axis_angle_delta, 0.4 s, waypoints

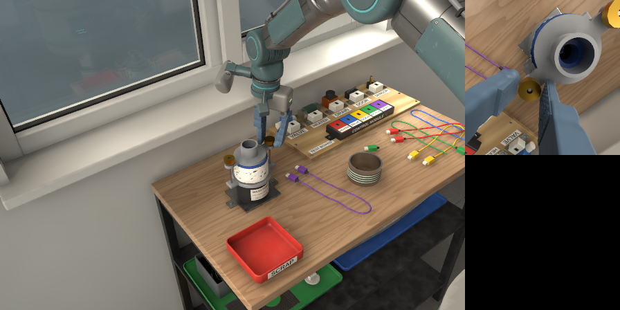R 725 -75 148, 6 4 -100, 87 50 7, 30. Camera 25 460 783, 67 -42 -61, -58 -81 -8

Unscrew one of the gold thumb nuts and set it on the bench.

position: 0.0 -1.3 0.0; rotation: 0.00 0.03 -1.00 55.2
